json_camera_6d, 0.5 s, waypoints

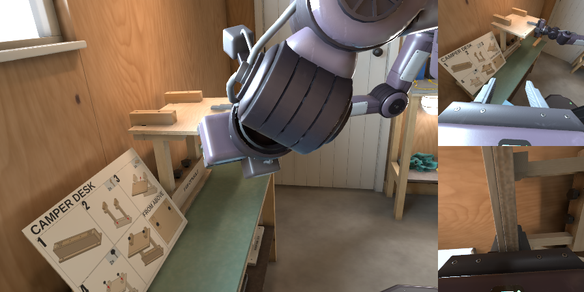R -13 -114 1072, -96 -2 28, 9 92 38, 19. L 21 7 439, -16 20 96, 96 -18 20, 60. Base. Camera 609, -9 -92 -37
{"right": {"position": [-0.013, -0.114, 1.072], "rotation": [0.271, -0.387, 0.881, 0.089, 0.922, 0.377], "gripper": 0.019}, "left": {"position": [0.021, 0.007, 0.439], "rotation": [-0.215, -0.962, 0.167, 0.963, -0.180, 0.203], "gripper": 0.060}, "base": [0.000, 0.000, 0.000]}

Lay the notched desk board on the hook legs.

{"right": {"position": [-0.021, -0.117, 1.074], "rotation": [0.269, -0.400, 0.876, 0.065, 0.915, 0.398], "gripper": 0.000}, "left": {"position": [0.022, 0.007, 0.438], "rotation": [-0.214, -0.962, 0.167, 0.963, -0.179, 0.203], "gripper": 0.060}, "base": [0.000, 0.000, 0.000]}
